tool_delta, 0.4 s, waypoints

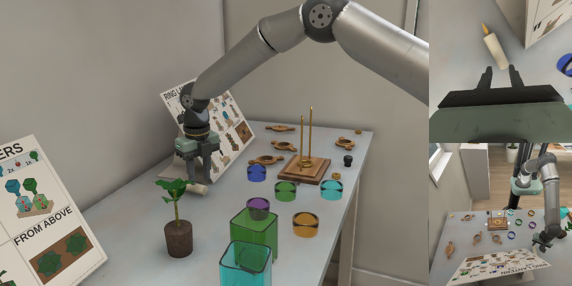R -66 433 914, -2 100 3, 82 0 57, 37. Base. Camera 489, -2 34 94, 100 6 0

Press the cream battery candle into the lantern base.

R504506506501495457500
